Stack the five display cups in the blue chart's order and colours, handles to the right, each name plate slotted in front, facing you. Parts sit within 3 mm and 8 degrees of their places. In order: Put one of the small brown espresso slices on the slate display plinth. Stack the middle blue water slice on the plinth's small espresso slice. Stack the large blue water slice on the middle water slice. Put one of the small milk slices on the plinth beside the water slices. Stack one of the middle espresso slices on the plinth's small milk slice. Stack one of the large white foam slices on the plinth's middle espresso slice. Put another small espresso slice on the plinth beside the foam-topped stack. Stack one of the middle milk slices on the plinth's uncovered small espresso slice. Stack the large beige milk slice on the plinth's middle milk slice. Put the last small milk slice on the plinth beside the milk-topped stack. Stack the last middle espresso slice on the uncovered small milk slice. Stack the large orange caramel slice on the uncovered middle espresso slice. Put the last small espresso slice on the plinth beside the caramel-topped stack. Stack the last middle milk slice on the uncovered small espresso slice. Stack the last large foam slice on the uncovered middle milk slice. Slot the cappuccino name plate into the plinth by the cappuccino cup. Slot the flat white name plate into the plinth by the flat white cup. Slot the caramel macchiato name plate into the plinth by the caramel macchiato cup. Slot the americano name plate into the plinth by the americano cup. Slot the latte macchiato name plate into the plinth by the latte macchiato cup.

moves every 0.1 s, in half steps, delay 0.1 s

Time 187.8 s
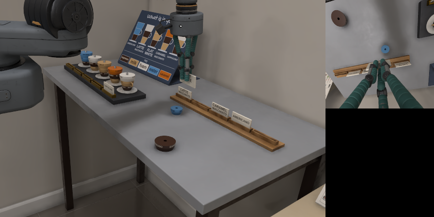C523 R520575496507600502409506541009e483472455

R415500562499500502500e460502536
R413500562500502504500
R415500562
R414500564501500503500
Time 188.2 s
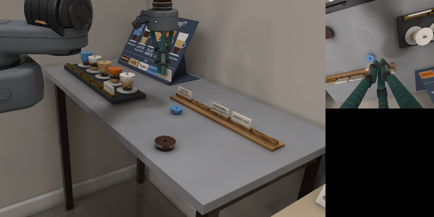C523 R501575510506600501409504542009e474471463

R415500562
R415500562501500503500
R413500562
R413500562501500503500
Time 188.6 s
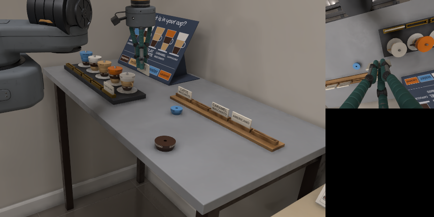C523 R483575523504600502409503542009e464472472

R415500562501500503500
R415502562
R415502562501500503500
R415504562
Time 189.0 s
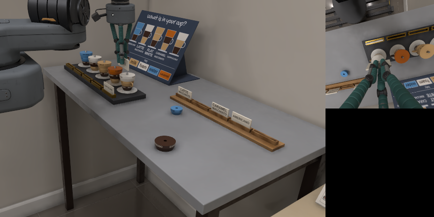C523 R464575537503600502409502542009e454475483

R415504562501500503500
R415508562
R415512562501500503500
R416520561
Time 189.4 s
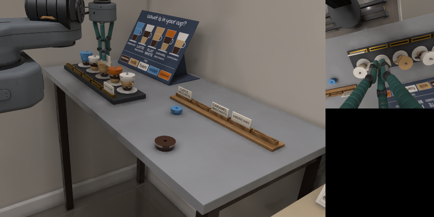C523 R445577551501600501409501542009e443480494

R419526558501500503500
R428536554
R442544545
R466544528
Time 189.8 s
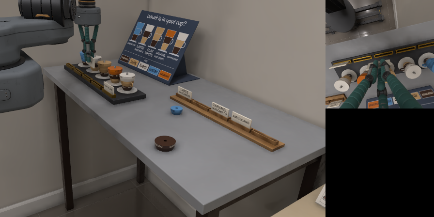C523 R428583563500600500409500542009e431489506

R487538512e494534513
R499528502
R503520499
R500512500
